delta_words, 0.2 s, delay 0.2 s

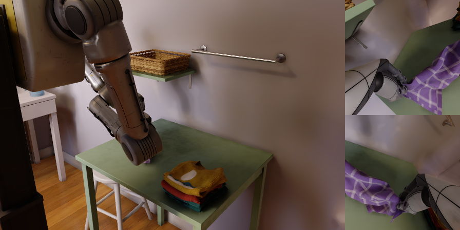R -130 534 1113, 0 100 0, 98 0 21, 0, tips 18 45 135, 24 59 137, 2 53 136, -12 50 131. L -181 535 1360, 0 100 0, -98 0 -18, 0, tips 19 -51 131, 27 -62 136, 5 -58 135, -11 -53 131. Base. Camera 662, 0 36 93, 100 0 0

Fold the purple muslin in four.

R left 13 up 30 near 14 ccw 4t504532485i497479491m503489494r500501501 L left 12 up 30 near 8 tipaway 0t502481490i495520492m501507496r500500500 B500500500
